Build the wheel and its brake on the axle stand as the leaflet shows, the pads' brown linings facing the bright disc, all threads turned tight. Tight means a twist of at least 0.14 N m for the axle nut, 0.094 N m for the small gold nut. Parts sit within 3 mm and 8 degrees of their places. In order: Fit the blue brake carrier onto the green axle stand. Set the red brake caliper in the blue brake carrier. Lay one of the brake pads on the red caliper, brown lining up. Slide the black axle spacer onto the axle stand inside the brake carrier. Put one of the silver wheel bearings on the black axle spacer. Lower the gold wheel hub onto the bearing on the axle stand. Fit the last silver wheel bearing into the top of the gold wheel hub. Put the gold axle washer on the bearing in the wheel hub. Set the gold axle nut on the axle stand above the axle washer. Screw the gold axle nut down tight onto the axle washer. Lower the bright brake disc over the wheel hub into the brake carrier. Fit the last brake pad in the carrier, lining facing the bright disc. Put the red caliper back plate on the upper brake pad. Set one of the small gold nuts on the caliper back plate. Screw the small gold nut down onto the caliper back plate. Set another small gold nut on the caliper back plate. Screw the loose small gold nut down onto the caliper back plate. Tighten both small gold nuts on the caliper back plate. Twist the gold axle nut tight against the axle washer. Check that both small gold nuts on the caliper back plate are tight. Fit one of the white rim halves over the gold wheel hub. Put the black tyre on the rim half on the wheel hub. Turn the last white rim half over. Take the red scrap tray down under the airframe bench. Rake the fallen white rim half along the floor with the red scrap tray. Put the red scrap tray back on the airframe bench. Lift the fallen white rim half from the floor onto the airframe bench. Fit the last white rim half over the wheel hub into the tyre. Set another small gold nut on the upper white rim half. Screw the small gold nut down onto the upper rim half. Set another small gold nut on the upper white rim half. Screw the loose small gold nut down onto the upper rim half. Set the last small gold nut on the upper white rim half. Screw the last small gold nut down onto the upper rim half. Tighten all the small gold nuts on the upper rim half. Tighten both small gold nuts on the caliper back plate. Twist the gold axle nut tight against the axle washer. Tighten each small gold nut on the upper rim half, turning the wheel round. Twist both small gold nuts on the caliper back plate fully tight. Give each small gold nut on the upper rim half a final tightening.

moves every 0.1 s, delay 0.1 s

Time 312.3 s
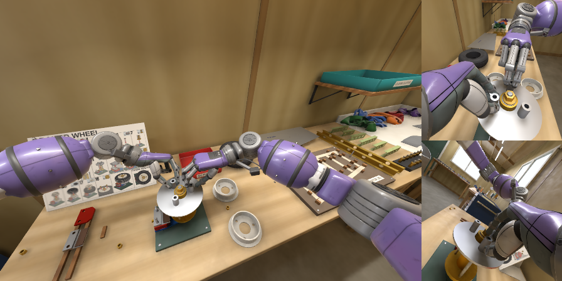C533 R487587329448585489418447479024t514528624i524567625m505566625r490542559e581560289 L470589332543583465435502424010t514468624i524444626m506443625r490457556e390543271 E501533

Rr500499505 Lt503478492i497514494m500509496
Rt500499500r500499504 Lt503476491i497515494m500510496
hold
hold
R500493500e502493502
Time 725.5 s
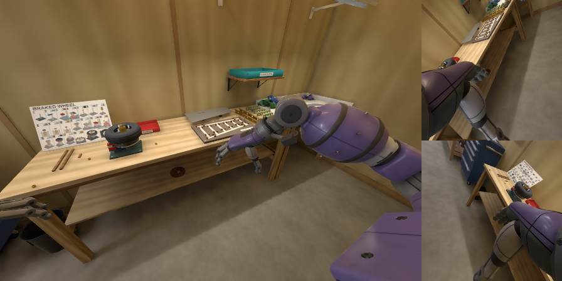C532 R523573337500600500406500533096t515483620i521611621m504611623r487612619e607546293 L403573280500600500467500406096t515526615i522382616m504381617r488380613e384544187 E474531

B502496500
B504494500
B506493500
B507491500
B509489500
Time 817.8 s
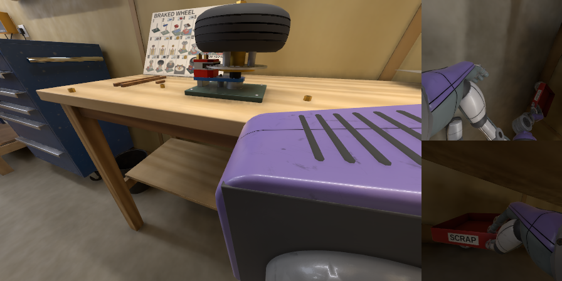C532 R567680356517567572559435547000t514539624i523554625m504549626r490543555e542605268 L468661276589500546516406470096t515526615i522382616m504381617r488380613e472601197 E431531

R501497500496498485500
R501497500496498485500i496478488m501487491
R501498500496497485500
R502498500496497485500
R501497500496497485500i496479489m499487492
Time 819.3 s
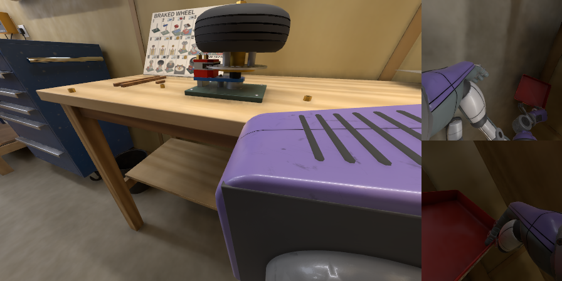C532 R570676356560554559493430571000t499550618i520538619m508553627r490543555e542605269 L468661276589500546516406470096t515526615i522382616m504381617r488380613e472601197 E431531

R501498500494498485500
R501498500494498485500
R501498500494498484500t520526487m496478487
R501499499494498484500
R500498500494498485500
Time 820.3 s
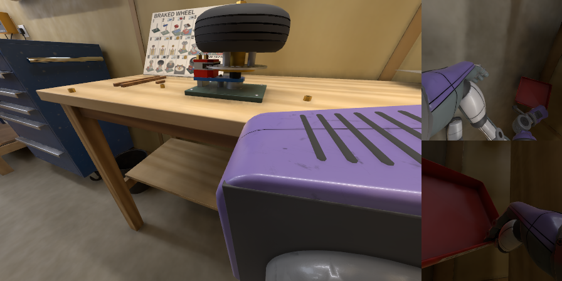C532 R571673356578528556456461581000t498547619i523541621m508553627r490543555e541605269 L468661276589500546516406470096t515526615i522382616m504381617r488380613e472601197 E431531

R499498500494498484500i496493496m496479488
R500498500494498484500t521530485i496492495
R500498501494498484500e505499501
R500498501494498484500t522532484i496490493
R500497501494498484500
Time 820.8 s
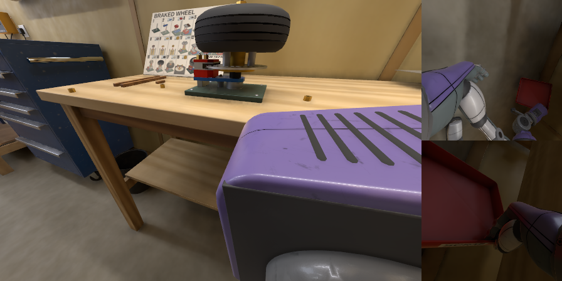C532 R570672356581513557446483582000t497545620i522544622m507553627r490543555e542605268 L468661276589500546516406470096t515526615i522382616m504381617r488380613e472601197 E431531

R500498500494498484500t523533484i497488493m497480489
R500498500494498483500
R500499500494498484500i496486492m497481490
R499499500494499484500
R499499500494499484500e503500502
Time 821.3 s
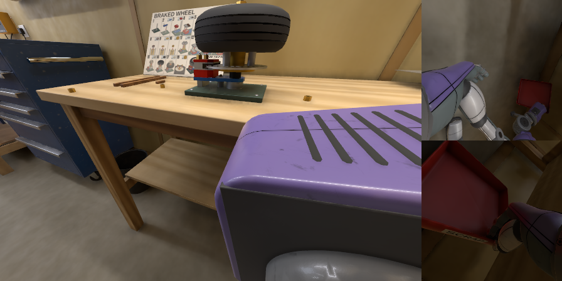C532 R570670357580498560441506580000t499542622i522547623m508553627r490543555e542605268 L468661276589500546516406470096t515526615i522382616m504381617r488380613e472601197 E431531

R499499501494498483500t521536482i496484491m497483491
R499499501494498483500
R499499501494498484500
R499499500494499484500i495482490m498485492
R499499500494499484500
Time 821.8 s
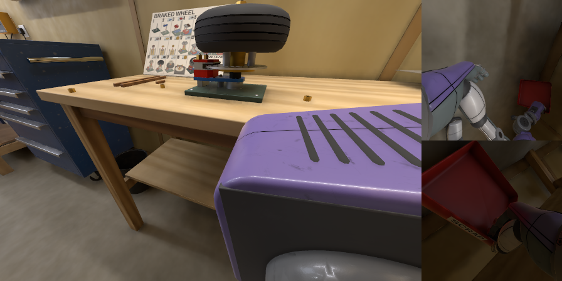C532 R569669357575483563443530576000t501539623i523549624m506551627r490543555e543605268 L468661276589500546516406470096t515526615i522382616m504381617r488380613e472601197 E431531

R498499501494498483500t518540480i495480489m498487493e503500502
R499499501494498483500i494479488m497489494
R500499501494498483500
R499499500495499484500t513541479m499490495
R499498500495499484500e503499500
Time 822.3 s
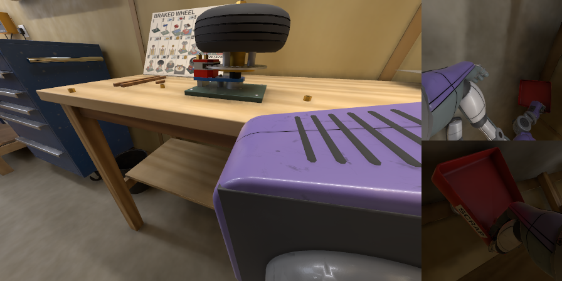C532 R568668358566470569452553570000t507537625i523551625m505550627r490543555e544605267 L468661276589500546516406470096t515526615i522382616m504381617r488380613e472601197 E431531

R499498500495499485500t509542478i494476486m500493496
R501499500496499490500
Rt507542478m500495497
hold
Rt505542478m500496498
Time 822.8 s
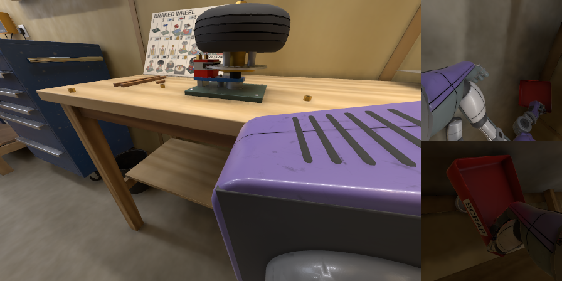C532 R567667358559464572461565565000t508536625i523553625m506549626r490543555e545604267 L468661276589500546516406470096t515526615i522382616m504381617r488380613e472601197 E431531

R500500500
R500497500502501503500
R501495499505502508500t504542478i494475486e506499500
R502493499507502510500i493474485e509498500
R502493500507501510500e507498499
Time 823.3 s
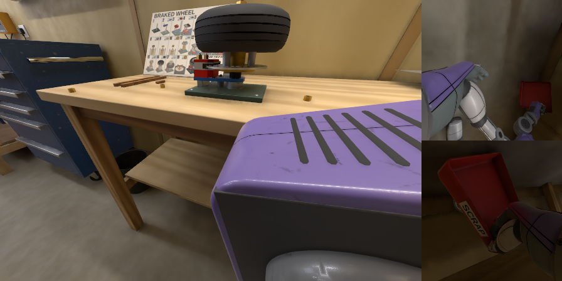C532 R568665357563466570456558569000t506538624i523552625m507551627r490543555e546604266 L468661276589500546516406470096t515526615i522382616m504381617r488380613e472601197 E431531

R501494499506501511500t506540478m499493497e505499497
R501496499506502511500e504498499
R501498499505502511500t508537480i494479488m498491496e505499502
R501501500504501511500
R502502500504501512500t511531484m497489495
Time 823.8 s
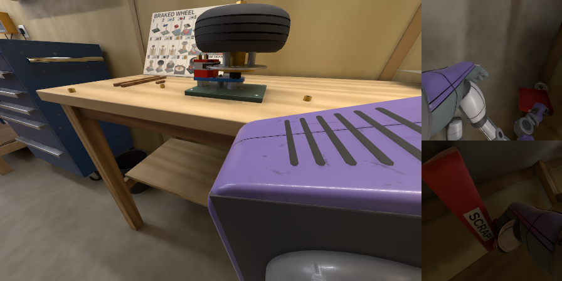C532 R568663357571472564448540575000t498548619i522545622m508553628r490543555e549603266 L468661276589500546516406470096t515526615i522382616m504381617r488380613e472601197 E431531

R502503499504501512500i495483489m498487493
R501504499503501512500
R501504499503501512500
R501504498503502513500t516526488i495484490m497492497
R500505498503502513500
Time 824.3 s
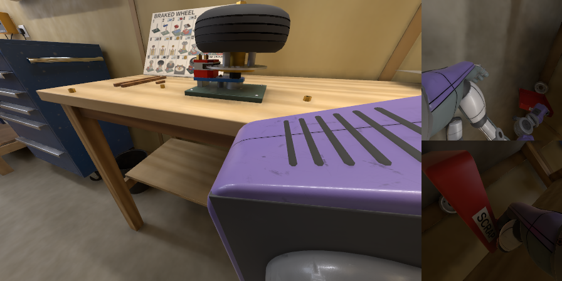C532 R570664357577483561442521579000t495552617i521541620m509549627r490543555e550603267 L468661276589500546516406470096t515526615i522382616m504381617r488380613e472601197 E431531

R500505498502501513500
R500505499502501513500t519524489i495484489m498490495
R501505499502501514500
R500506499503501514500t522523490m498490494
R500507498502501514500t525521491i499497498m496482487
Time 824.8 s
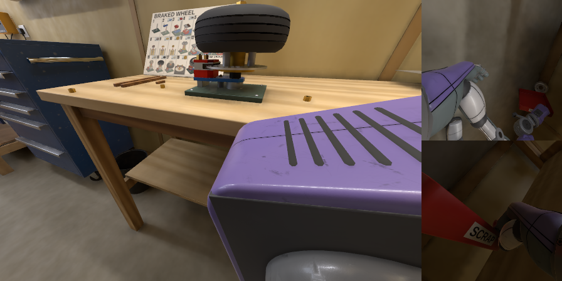C532 R570665357581496559441500581000t492555615i520538619m508548627r490543555e550603268 L468661276589500546516406470096t515526615i522382616m504381617r488380613e472601197 E431531

R499508498502502514500
R500508498502502514500
R500509499502501514500
R500510498502501514500
R500510498502501514500
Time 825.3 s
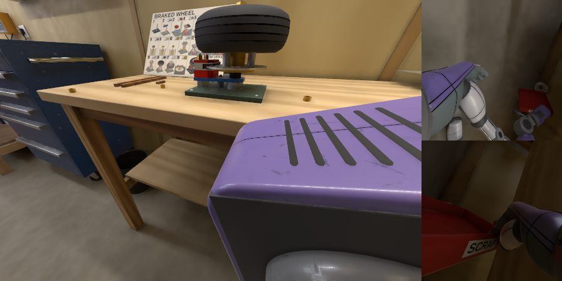C532 R570667357582509557446480582000t490558612i520536618m506545624r490543555e550603268 L468661276589500546516406470096t515526615i522382616m504381617r488380613e472601197 E431531

R500511498502501513500
R501512498502501513500t525498507i502508505m499498498r500499501
R501512497501501514500t525497508r500499502
R501512497501501514500t526498507r500499503
R501513497502501513500t526502505i500499500m499494496
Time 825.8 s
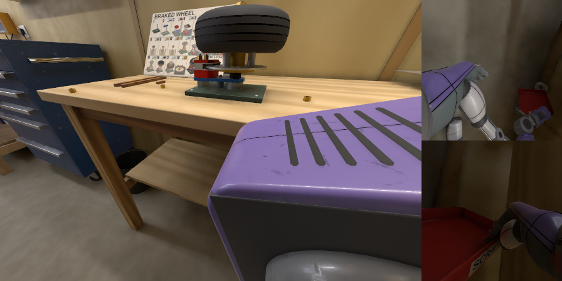C532 R571668357579523556454461580000t489560611i521543622m506547624r490543557e550603269 L468661276589500546516406470096t515526615i522382616m504381617r488380613e472601197 E431531

R501513498502501513500t526503504i500497498m499492495
R501514498501501514500t527504504i499497498m499491495
R502514497501501514500t528506503i499497498m500490494
R501514497502501514500t530511500i499496498m500488493
R500514498502501515500i499496498r501500500
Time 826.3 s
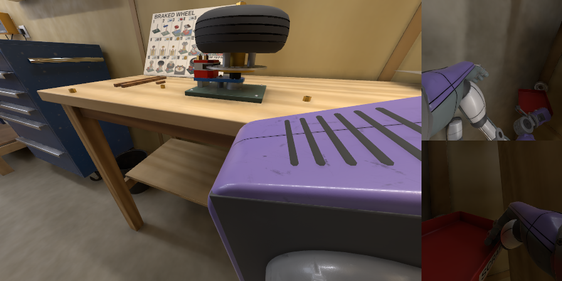C532 R571670357574535557466446577000t486562608i520539620m504547623r489543557e550603269 L468661277589500546516406469096t515526615i522382616m504381617r488380613e472601197 E431531

R499515498502501515500t530506504i499500500m500490495
R499513499502501514500t524492511i501506503m499497499
R498512498502502514500i501505503r500499501
R498513498502502514500t524492510i501502501
R497513498502501514500t525492511
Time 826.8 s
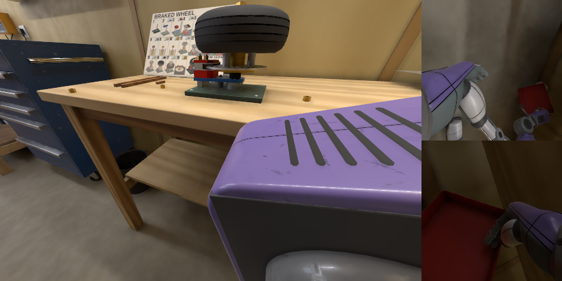C532 R571672357566547558483434573000t490569606i521542622m505543621r490542557e550603269 L468661276589500546516406470096t515526615i522382616m504381617r488380613e472601197 E431531

R497514498502501514500t526490512i501500500m500499499
R497515498503501514500t526491511i500501500m500498499
R497516498503502515500t526490512m500499499
R497517498502502515500t525490512m500497499
R498517499502502514500t523491511i500498499m499497498
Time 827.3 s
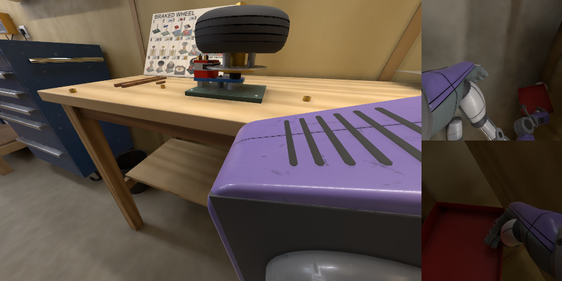C532 R570673357556556561501426567000t493574603i521542621m506541620r490542558e550603269 L468661277589500546516406469096t515526615i522382616m504381617r488380613e472601197 E431531

R499516499502501514500t520485514i500499500m500501500
R500509502504501514500t514487511i500499500m500499500
R499502501505502513500t515488510i500501501m500501500
R499502500504502513500t515488510i500502501m500501500
R499502500504502513500t515485512i501503502m500502501r500500501
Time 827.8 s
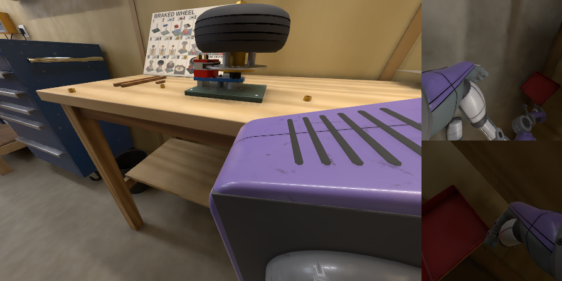C532 R569678356543564564520424562000t501571608i521541621m506541621r490542558e549603271 L468661276589500546516406470096t515526615i522382616m504381617r488380613e472601197 E431531

R500502501504502512500t515487511i501502501
R499502501504503512500t516484512i501502501m500503501
R499502501504503513500t516479514i501504502m500505502r500499501
R498502500505502513500t516478514r500500499
R499501500505502512500t516476514i501504501m501507502
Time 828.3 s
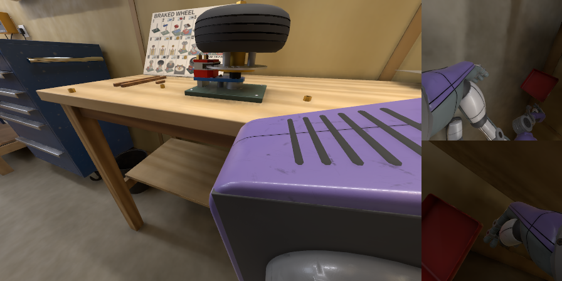C532 R568679357530567567540427555000t498569609i523546624m506543622r490541560e549603271 L468661276589500546516406470096t515526615i522382616m504381617r488380613e472601197 E431531

R499501501504502512500t516474515i501503501m502508503r500500502
R499502501504502513500t515474514r500499504
R499502500504502513500t514480511i500501500m502507502r500499505
R499502500504503513500
R499502500504503512500t512487507m502505502
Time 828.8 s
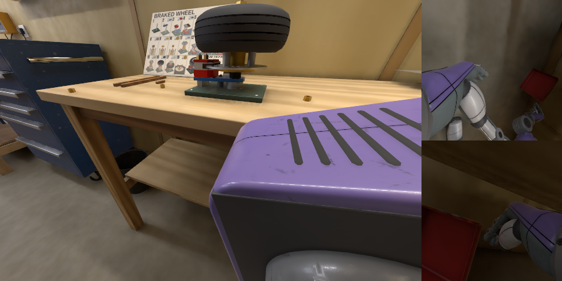C532 R567680357517567572558434547000t500557616i523549625m507547623r490541563e549603271 L468661276589500546516406470096t515526615i522382616m504381617r488380613e472601197 E431531

R499502501504502512500t512487506i500499500m502504503r500500499
R499502501504502513500t511487505
R499502501504502513500t511487505m503505503
R499502500504502512500t511489505m503505503r500500499
R499502500504502511500t510489505r500500499
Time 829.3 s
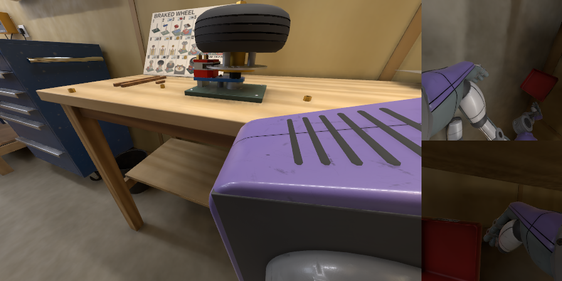C532 R566681358505564577574446540000t500555615i523549625m508546625r490541563e549603271 L468661276589500546516406470096t515526615i522382616m504381617r488380613e472601197 E431531

R499502500502502507500t510490504m503505503r500500498
R499501501501501503500
R500500500
Rt502504499i499497499m501495498
Rt503517492i497491496m500489494r500501500
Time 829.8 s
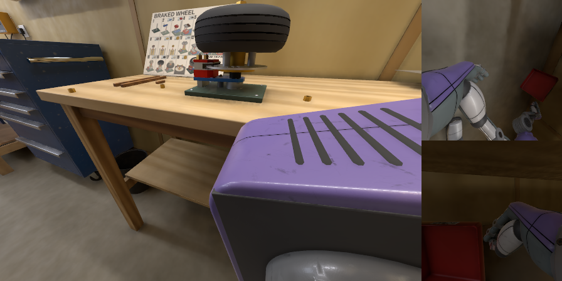C532 R565681358502562578579451537000t509544619i523548625m510553629r490541561e549603272 L468661276589500546516406470096t515526615i522382616m504381617r488380613e472601197 E431531

Rt503519490i497489494m499488493r500501499
R499501500499500499500t502508495i500500499m501495496r500500501
R499501500499499498500t501483502i503521504m502511500r500499504
R497501499498498497500t498467503i503532505m503521502r500499505
R496501499497498495500t498469503i501527503m502523502r500499504
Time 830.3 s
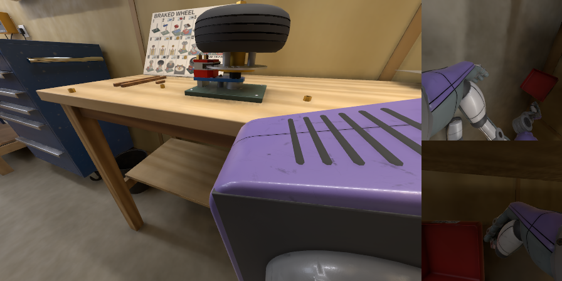C532 R565682358502563578578450538000t510542618i524554624m511559628r490541563e549603272 L468661276589500546516406470096t515526615i522382616m504381617r488380613e472601197 E431531

R494502499495497493500t502480502i500516500m499515500
R494502499495496491500t504492502m499506499
R493503498494495490500m499502499e503500498
R492503498493495488500t502500501m498499498e502500498
R491502498492494487500t502501501m497498498
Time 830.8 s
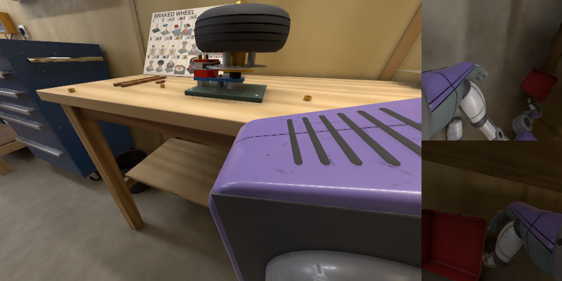C532 R562683357507569572567444548047t512515622i524576625m511579629r490540566e549603271 L468661276589500546516406470096t515526615i522382616m504381617r488380613e472601197 E431531

R491503498492494486500
R492502498492494485500t501501501
R491502498492494485500t501501501m499500499
R492502498492494485500
R493502499492493485500m499500499
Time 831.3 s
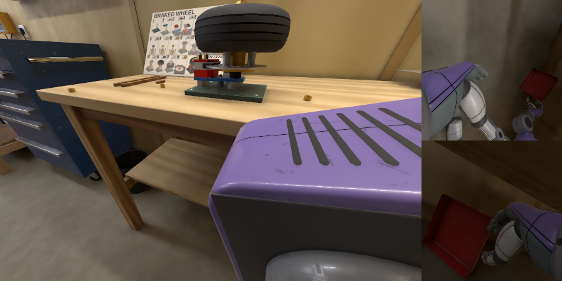C532 R558684355519576562546437563045t514517623i524576625m508577626r490540566e548604268 L468661276589500546516406470096t515526615i522382616m504381617r488380613e472601197 E431531

R495501499492493485500
R496500499493494485500t501500501m499499499
R495500500493494485500
R495500501493494484500
R496500501493494484500
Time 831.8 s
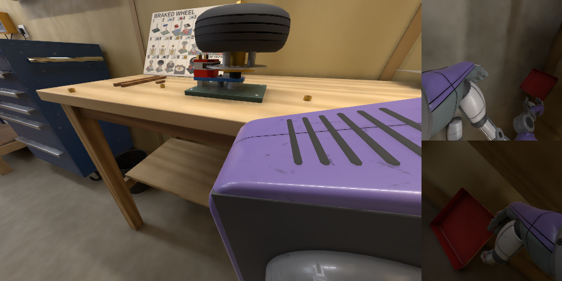C532 R556685355534577555520438576044t515517624i524576625m507576625r490540566e547604267 L468661276589500546516406470096t515526615i522382616m504381617r488380613e472601197 E431531

R497500501494494485500
R498499502494494485500
R498499503493493484500
R498499503493494484500
R499498503494494484500
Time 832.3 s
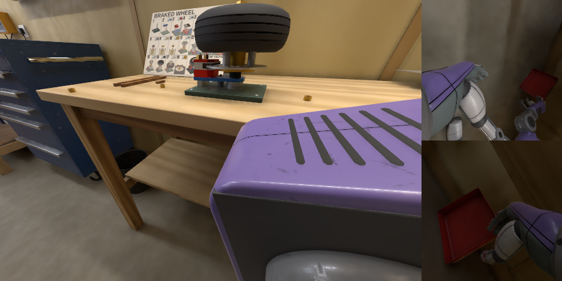C532 R555684355549571550493445584044t515517624i524576625m506576625r490540566e546604266 L468661276589500546516406470096t515526615i522382616m504381617r488380613e472601197 E431531

R499498504494494485500
R499498504494494485500
R499497505494494484500
R500497505494494484500
R500498505494494484500
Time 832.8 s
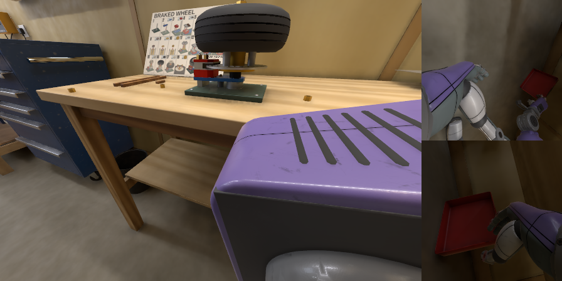C532 R555683358563560549470460587044t515517624i524576625m506576625r490540566e545604267 L468661276589500546516406470096t515526615i522382616m504381617r488380613e472601197 E431531

R501498505494494484500
R500497506494494484500
R500496506494494484500
R500497505495494485500
R501497504495495486500
